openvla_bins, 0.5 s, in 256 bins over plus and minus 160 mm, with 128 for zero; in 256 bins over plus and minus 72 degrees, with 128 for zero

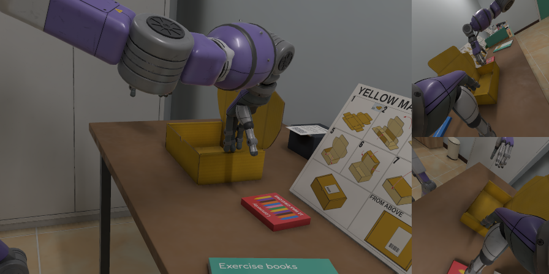R 75 25 945, 1 100 7, -39 -6 92, 96, tips 15 -12 123, 21 104 125, 4 106 125, -13 107 122. L -165 -125 1221, 8 98 19, -79 -5 61, 96, tips 15 12 123, 21 -106 124, 4 -106 125, -13 -107 122. Base. Camera 1172, 8 -95 -31

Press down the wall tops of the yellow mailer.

131 142 123 128 128 128 255 128 128 128 128 128 128 128 128 128 128 128 128 128 128 128 128 128 128 254 128 128 128 128 128 128 128 128 128 128 128 128 128 128 128
